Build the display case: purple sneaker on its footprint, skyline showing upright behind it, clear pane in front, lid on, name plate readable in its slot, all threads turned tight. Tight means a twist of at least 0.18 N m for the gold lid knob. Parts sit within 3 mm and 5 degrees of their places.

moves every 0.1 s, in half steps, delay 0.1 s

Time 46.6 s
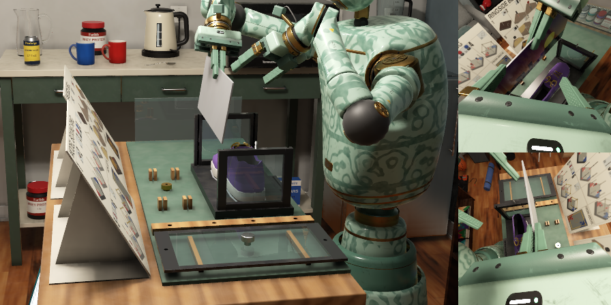C517 R495583689504571430403486481004e502559797 L513580677431563536566535566110e570588603

R499508503501500502500
R501518502
R501516502
R501508502
R504502502500498500500
R507502503
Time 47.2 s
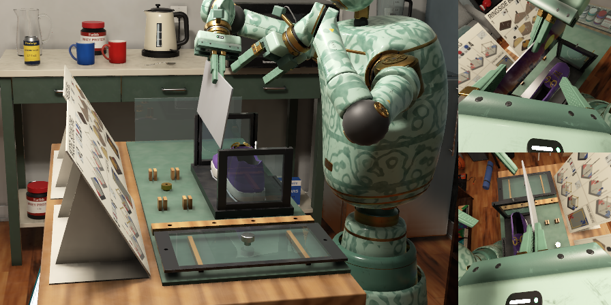C517 R494586689503571430403486481004e501560798 L512580677431563536566535566110e570588603

R506500501503496501500
R504500500
R503502498500498500500
R501504494499500498500
R501502494
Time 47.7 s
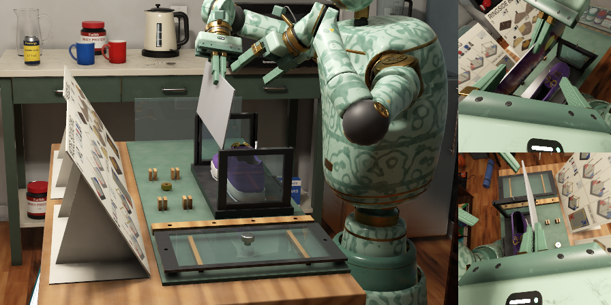C517 R495587689504572431403485479004e501560797 L512580677431563536566535566110e570588603

R503502493499500498500
R504502495497502499500
R506500499
R503498501499502498500
R498500501500502496500
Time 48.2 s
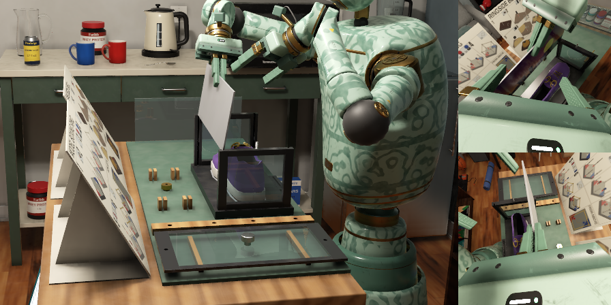C517 R495588687504571430403486481004e501561796 L512580677431563536566535566110e570588603

R491500501500500488500
R484502501501500483500
R479504501503500482500
R479502501501500483500
R487500501501500490500
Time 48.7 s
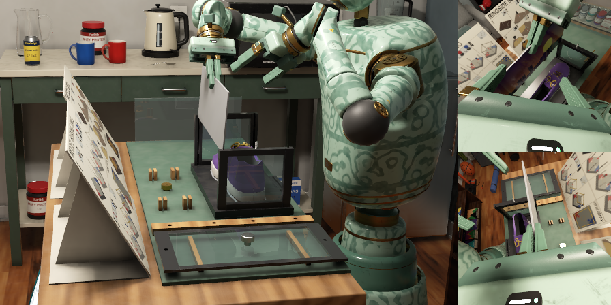C517 R491589688513571431402499481004e500565794 L512580677431563535566535566110e570588603

hold
hold
hold
R501516502
R501538502
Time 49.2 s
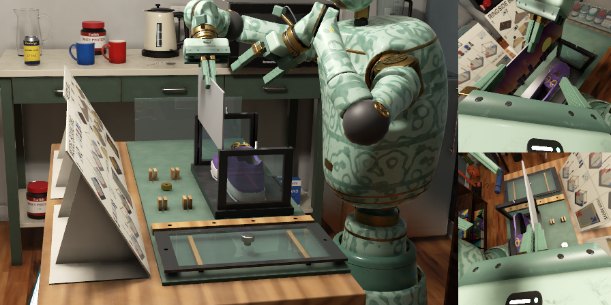C517 R490589688515571431402502481004e500565793 L513580677431563536566535566110e570588603

R501560502
R501574502
R501584502
R501584502
R501580502
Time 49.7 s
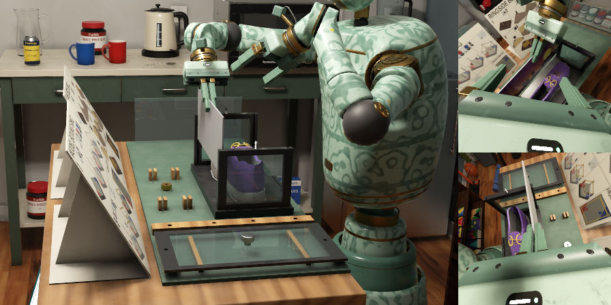C517 R490605688514571431402501481004e499574795 L512580677431563536566535566110e570588603

R501572502
R501552502
R501532502
R501514502
hold
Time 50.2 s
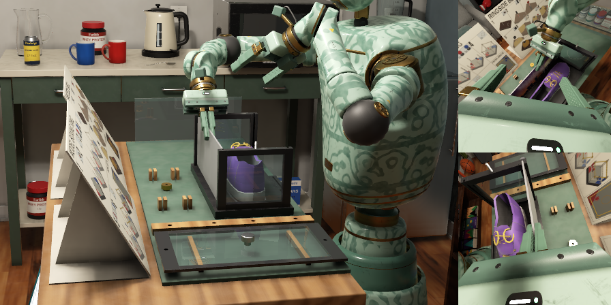C517 R490622688514571431402501481004e499583795 L512580677431563536566535566110e570588603

hold
R502502499500500500528
hold
hold
hold
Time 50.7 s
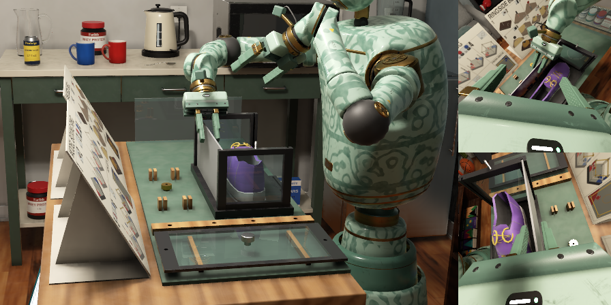C517 R490623688514571431402501481032e499584795 L512580677431563536566535566110e570588603

R500482507
R497456518
R498432523
R497422518
R498424508
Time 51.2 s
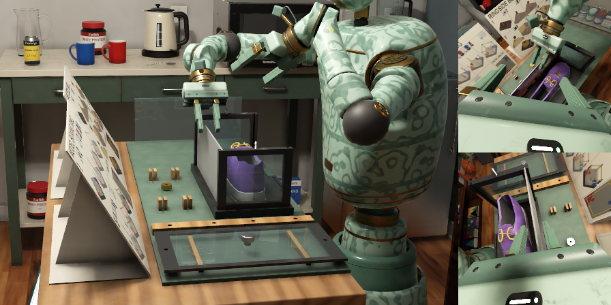C517 R489615691514571431402501481032e499580798 L512580677431563536566535566110e570588603

R500430500
R502448499
R502474499
hold
hold
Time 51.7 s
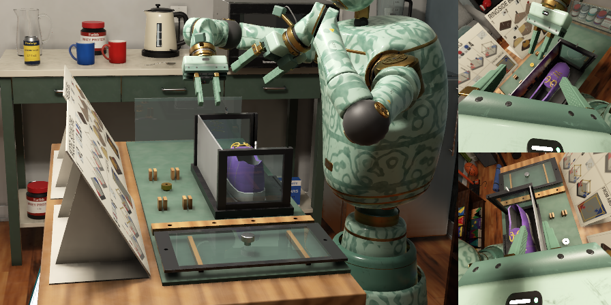C517 R489600692514571431402501481032e499572798 L513580677431563536566535566110e570588603

hold
B496500500
B483500501
B468500501
B456500502
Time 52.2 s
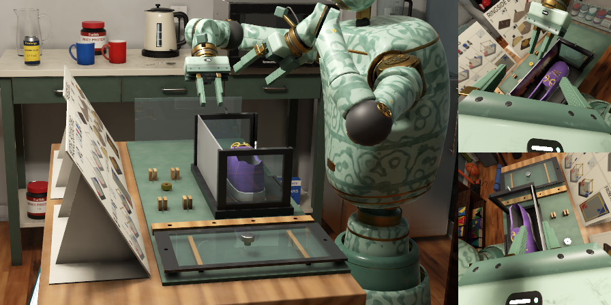C517 R495601692515571431402502481032e506572799 L518581678431563536566535566110e577588604

B453501502
B459501502
B472500501
hold
hold
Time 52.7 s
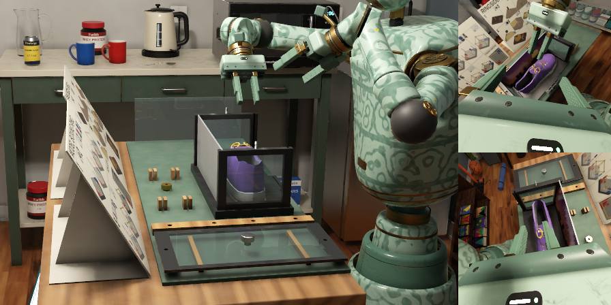C517 R514600695515571431402501480032e522572802 L538580681430563535565536567110e594588607

hold
hold
hold
hold
hold
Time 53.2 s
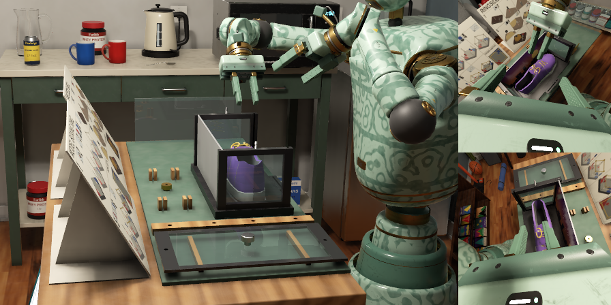C517 R513600695515571431402501480032e522572802 L536580681430563535566535567110e595588607

hold
hold
hold
B494500500
B482500499
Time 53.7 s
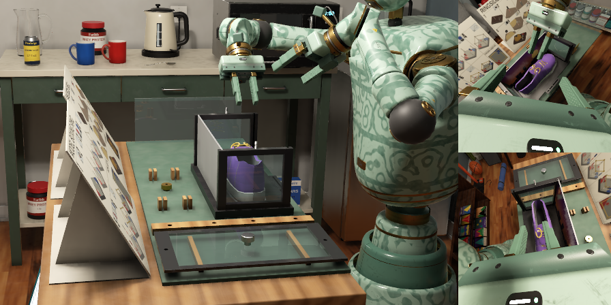C517 R513600695515571431402501480032e523572802 L536580681431563535566535567110e595588608

B471500499
B470500499
B481500500
hold
hold
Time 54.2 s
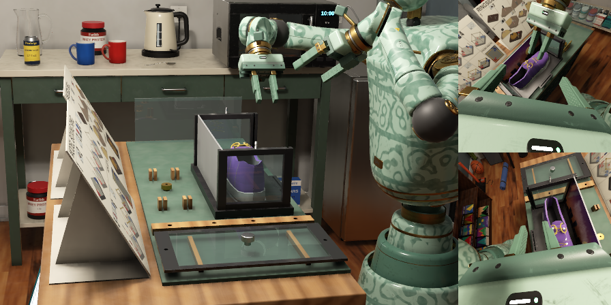C517 R525599698514571431402501480032e534572805 L549579684430562535565536567110e606588610

hold
hold
hold
hold
hold
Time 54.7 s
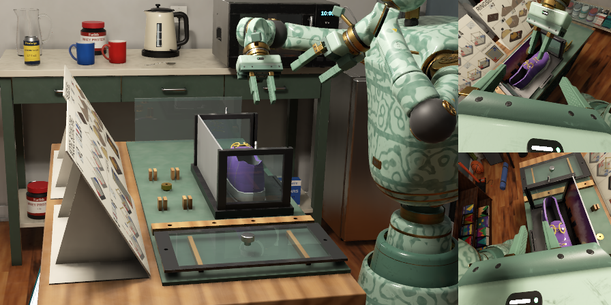C517 R524600698515571431402501480032e534572805 L547580684431563535566535567110e605588610

hold
hold
B501500500
B504500500
B509501500
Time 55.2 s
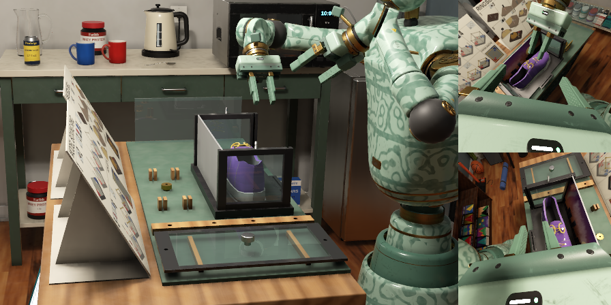C517 R524600698515571431402501480032e533572805 L547580684431563535566535567110e605588610

B515501500
B519501500
B519501500
B517502500
B513501500
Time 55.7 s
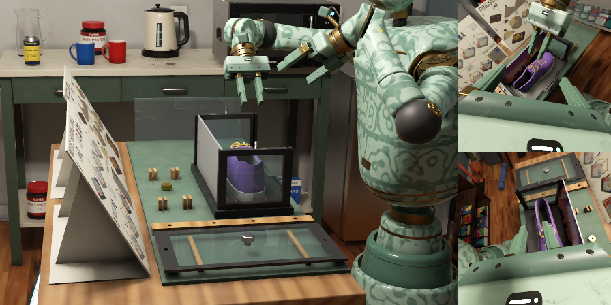C517 R515600696515571431402501480032e526572803 L539580681431563535566535567110e598588608

B507501500
hold
hold
hold
hold
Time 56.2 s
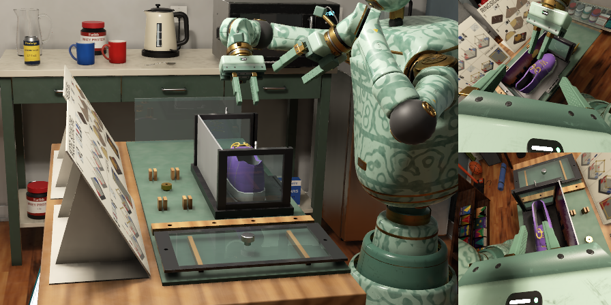C517 R513600695515571431402501480032e523572802 L537580681431563535566535567110e595588607

hold
hold
L497496499503498501500
L492492498506494501500
L485490495511488503500e503498498
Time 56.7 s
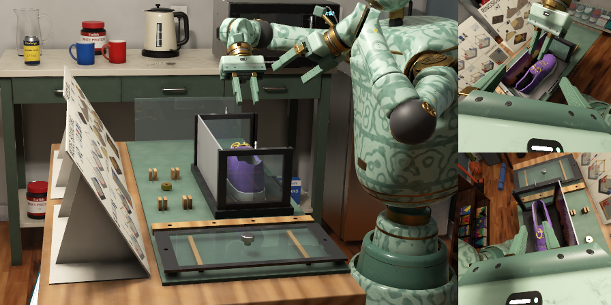C517 R513600695515571431402501480032e523572802 L536579680430562535564534569110e594588607

L479484492517484504500e509500495
L472478489520482506500e510498496
L466474486524478509500e510498496
L459470483528474511500e509500495
L455464476533472512500e511500495
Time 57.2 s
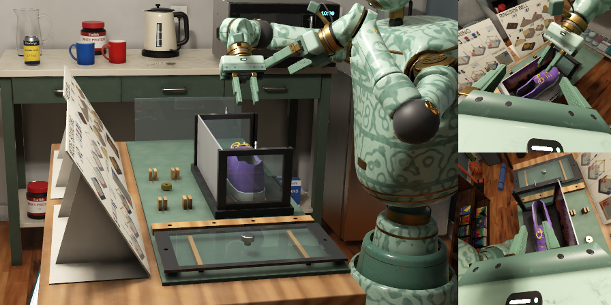C517 R513600695515571431402501480032e523572802 L528575677421552532550524583110e596588606

L452458471536472516500e513500494
L451454467538472519500e515500493
L451448462542472523500e516500495
L453444458542474526500e519498493
L456440452542476530500e521500492
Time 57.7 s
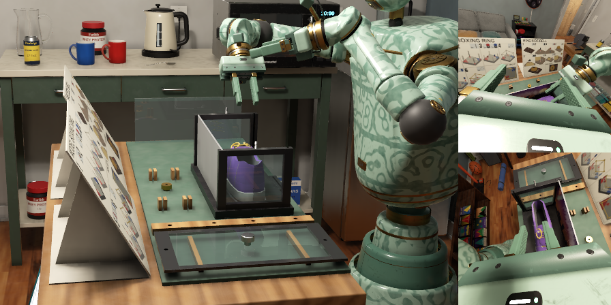C517 R513600695515571431402501480032e523572802 L515563668407528524525498597110e599588605

L461434451542480533500e519498493
L465434451538484535500e519496493
L474434455535490537500e521498492
L484438458531496539500e524500493
L489444462526502538500e524498493
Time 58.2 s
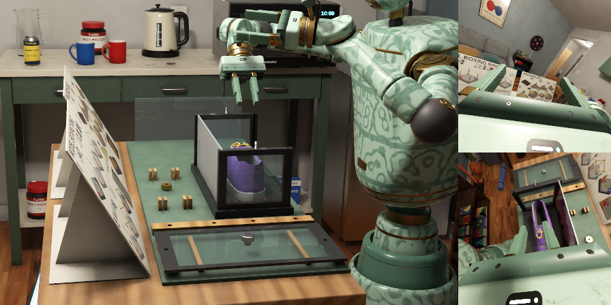C517 R513600695515571431402501480032e523572802 L506546655401490513516470594110e604587603

L497454472517508534500e525494494
L504464483510514531500e525496494
L509474495502520527500e523496495
L510490508495524519500e520498495
L510502517487526513500e518494496
